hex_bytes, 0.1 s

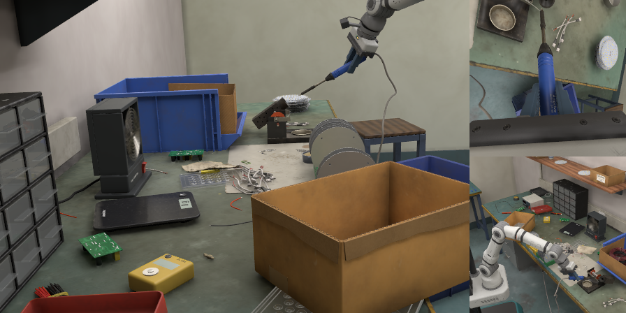R 359 226 1811, -34 85 41, -20 -49 85, 22. Camera 1201, -1 27 96, 100 5 0

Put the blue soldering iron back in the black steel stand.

83B8118657EA7FF80DFE0
